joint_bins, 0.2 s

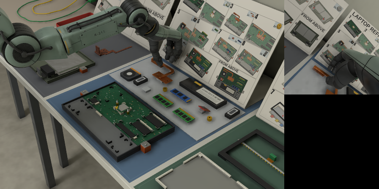R joints -10 26 73 9 -59 -13, 749 171 40, 6 3 -100, 93 37 7, 21, tips 20 36 149, 31 76 150, 8 77 150, -14 48 79. Torso joints 678. Base. Camera 351 -1024 790, 21 79 -58, 96 -27 -3

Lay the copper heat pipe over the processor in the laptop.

128 128 125 128 133 127 47 128 128 128 128 128 128 128 128 128 128 128 128 128 128 128 128
